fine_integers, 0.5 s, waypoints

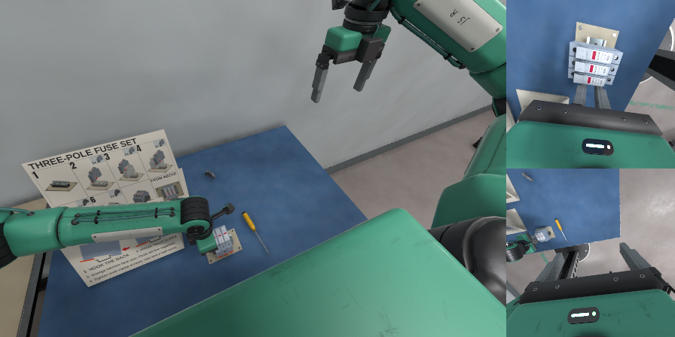R 436 -379 489, 0 0 -100, 0 -100 0, 110. L 387 8 67, 0 0 -100, -100 -2 0, 16. Base. Camera 123 -32 725, 58 -26 -77, -40 -92 0
43558,-37934,48897,-31398,5,19,11000,38667,837,6733,-22389,22030,22,1583,0,0,0

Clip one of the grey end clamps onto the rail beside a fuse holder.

44426,-37199,47871,-31379,413,53,7000,38943,999,7861,-22393,22031,98,1625,13,-12,0
